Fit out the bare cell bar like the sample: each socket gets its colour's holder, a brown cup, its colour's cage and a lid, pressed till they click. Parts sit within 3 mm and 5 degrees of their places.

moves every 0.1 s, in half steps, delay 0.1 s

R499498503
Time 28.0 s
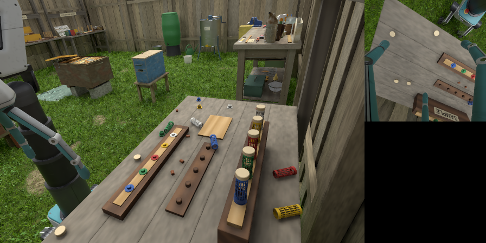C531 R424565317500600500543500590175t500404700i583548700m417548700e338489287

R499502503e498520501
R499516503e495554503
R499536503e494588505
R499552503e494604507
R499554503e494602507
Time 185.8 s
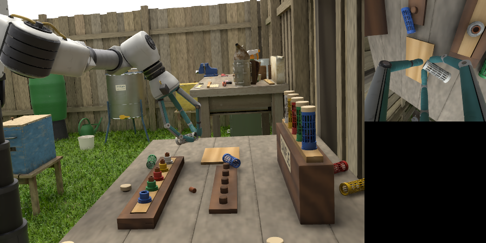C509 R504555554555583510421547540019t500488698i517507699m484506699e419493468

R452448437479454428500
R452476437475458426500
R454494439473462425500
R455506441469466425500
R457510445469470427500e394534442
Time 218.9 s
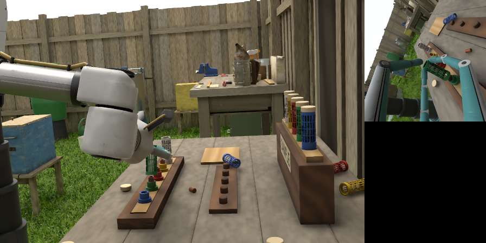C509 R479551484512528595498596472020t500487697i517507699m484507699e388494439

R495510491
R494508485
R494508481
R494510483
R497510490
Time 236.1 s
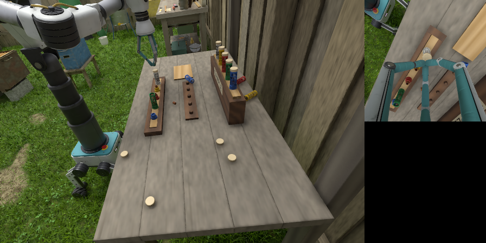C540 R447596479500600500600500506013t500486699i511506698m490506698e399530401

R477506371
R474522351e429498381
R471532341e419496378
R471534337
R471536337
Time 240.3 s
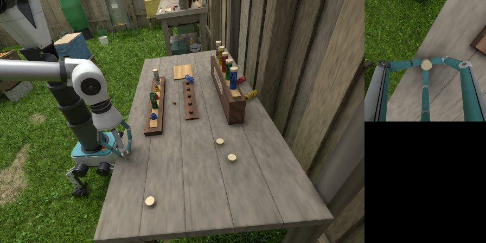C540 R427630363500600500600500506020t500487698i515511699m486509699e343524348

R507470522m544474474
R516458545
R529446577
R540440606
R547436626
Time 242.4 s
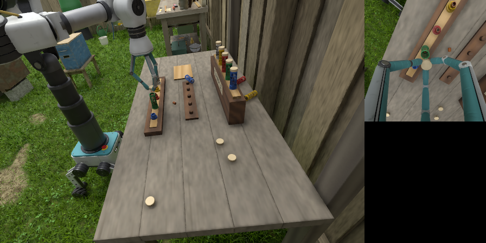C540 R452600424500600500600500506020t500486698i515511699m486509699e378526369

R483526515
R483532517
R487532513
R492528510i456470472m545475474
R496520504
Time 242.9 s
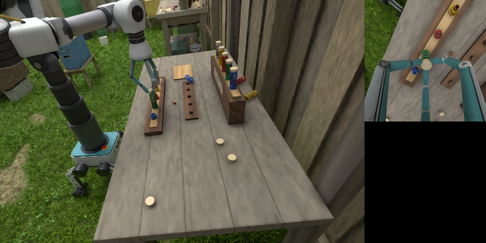C540 R449606426500600500600500506020t500486698i516510699m486510698e377528370

R498514502t500524490i465477481m535480482
Rt500508498i487492496m512492496
Rt500499500i499501500m499499500
Ri500502500m498500500
Rt500499499i500502500m498501500
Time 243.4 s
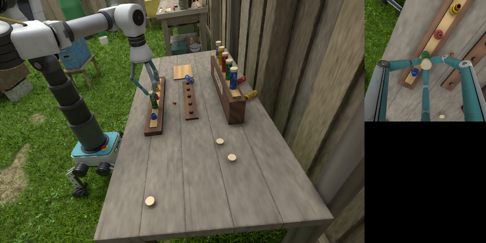C540 R449608426500600500600500506024t500484698i518511699m485510699e377529370

Rt500499500i501501500m498501500
Rt500494500i504502500m495503500
Rt500492501i506502500m494502500
Rt500493501i504501500
hold
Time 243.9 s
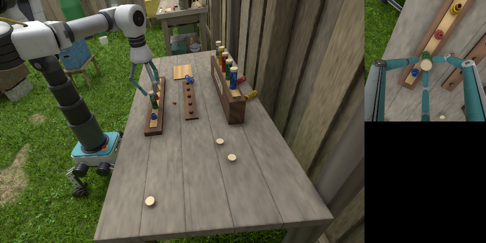C540 R449608426500600500600500506038t500476699i523514699m478513699e377529370

R498496502
R498488502
R498478502t500499500
R500464500
R502454498t500502500i498499500m501499500
R506456494t500504500i496498500m503498500
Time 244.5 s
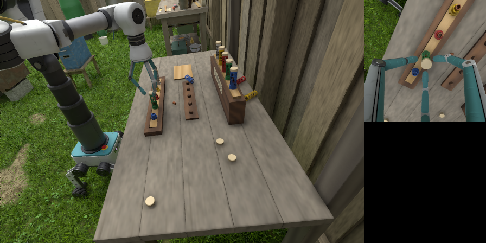C540 R449605426500600500600500506040t500474699i523514699m478513699e377528369

R508466492i496497500
Rt500504500i496497500m503498500
R504490498t500504500i496498500m503498500
Rt500504500i496498500m503498500
Rt500504500i496498500m503498500
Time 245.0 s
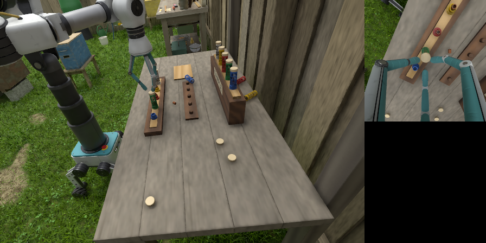C540 R451600425500600500600500506026t500481699i517510699m482510699e378526369

Rt500504500i496498500m503498500
Rt500504500i496498500m503498500
Rt500504500i496498500m503498500
Rt500504500i496498500m503498500
Rt500504500i496498500m503498500
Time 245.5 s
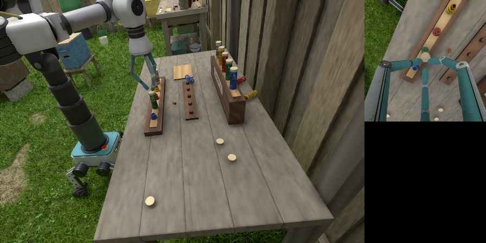C540 R451600425500600500600500506013t500487699i510506699m487507699e378526369

Rt500504500i496497500m503499500
Rt500504500i496497500m503499500
Rt500504500i496497500m503499500
Rt500504500i496498500m503498500
R496500504t500504500m503498500
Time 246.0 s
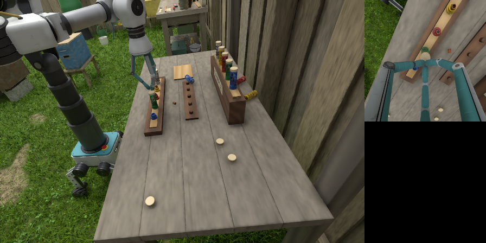C540 R451600425500600500600500506002t500493699i505503700m492505699e378526369

R492506510t500504500m503498500
R489514514m504498500
R491524512m504498500
R494530508t500502499i498498499m501499500
R494534504t500506498i493495497m506496498
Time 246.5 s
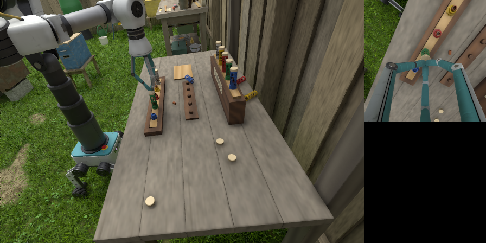C540 R450603426500600500600500506000t500495700i505504700m494504700e378528370

R494532502m506496497e498508500
R494534500t500508497i491494496m508496496
R494536500t500513495i485490493m514492494
Rt500515494i481488491m517490492
R494534498
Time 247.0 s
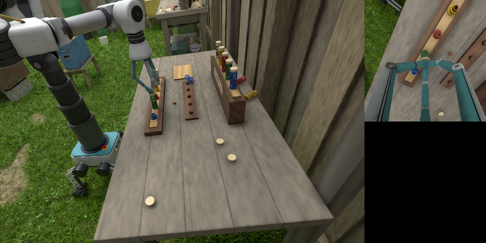C540 R450605427501600500600499506000t500496699i504504699m495503699e377528370

hold
hold
R494526500
R494516500
R494492498
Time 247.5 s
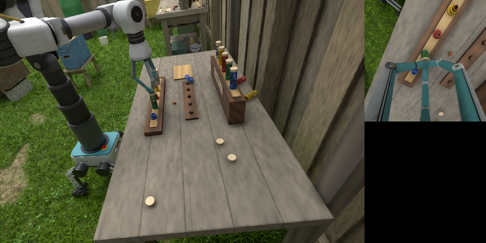C540 R450605427501600500600499506000t500497698i503504698m495503698e377528370

R490466498t500514495i483488492
R480440489t500505498i491493496m509495496
R467420481t500490500i507502499m494503499
R445436468t500480501i517508501m485509501
R434466459t500481501i517509501m484510501
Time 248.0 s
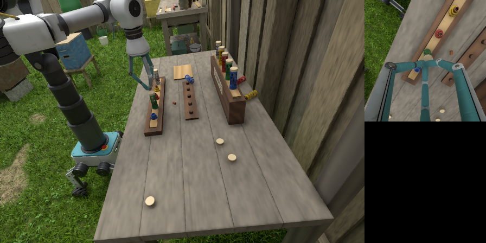C540 R447597424500600500600500506004t500491699i506504698m492504698e374524365

R439496463
R457510474
R476510489
R488506497i501500500
hold
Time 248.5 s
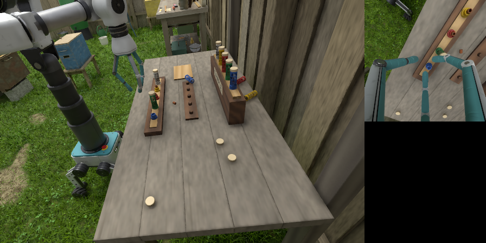C540 R438596418500600500600500506038t500475700i521513700m478513699e367524360

hold
hold
hold
B500499501
B501495506
B503487516
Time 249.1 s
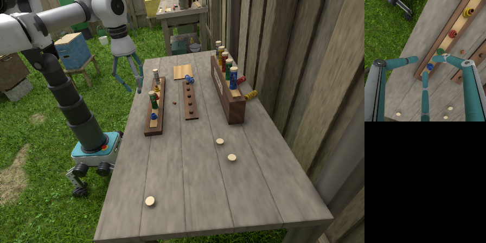C540 R438597419500600500600500507038t500475700i522512700m478513699e368524360

B506477528
B509468539
R500500492500500500500 B512460549
B514454559
B517448567
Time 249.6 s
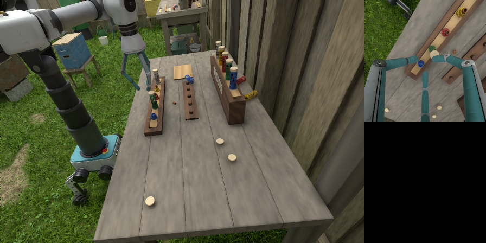C540 R450597421500600500598500520038t500475700i522512700m478513699e391524352

B518444573
B520441577
B520439580
B521438580
B520439579
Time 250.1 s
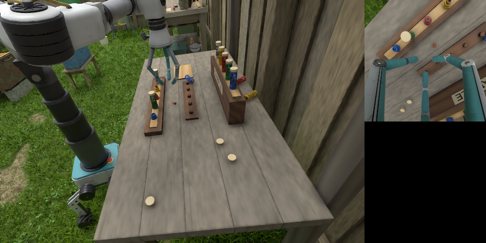C540 R475597431500600500589500546038t500475700i522512700m478513699e438524350

B520441577
B518445572
B517450565
B514456558
B511462549
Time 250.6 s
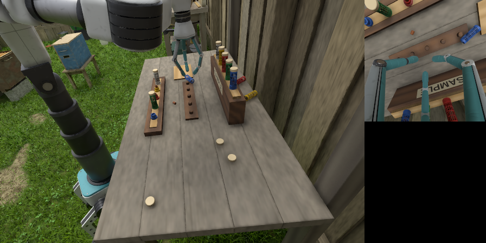C540 R494597447500600500574500568038t500475700i522512700m478513699e479524359

B508470538
B506479527
B504488515
hold
hold
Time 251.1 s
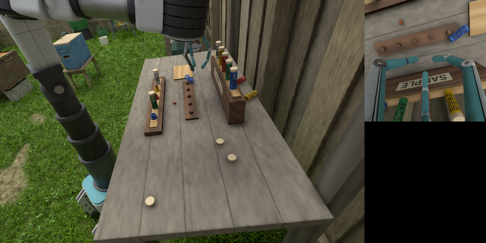C540 R501597455500600500566500575038t500475700i522512700m478513699e492524365

hold
hold
hold
hold
hold
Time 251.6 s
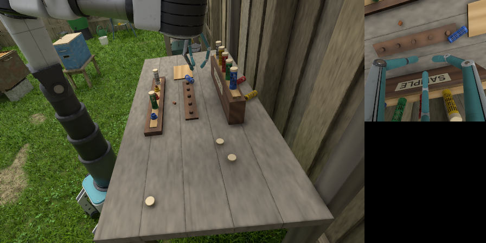C540 R500597456500600500566500575038t500475700i522512700m478513699e492524364

hold
hold
hold
R508486496500508498500
R524470491498518496500
R553440482496538492500
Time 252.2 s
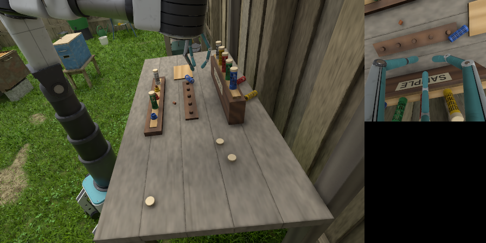C540 R501596455500600500567500574038t500475700i522512700m478513699e492523364

R577416475497554488500
R597396468497568486500
R608390465497576484500
R616402463499582482500
R620424461499586478500
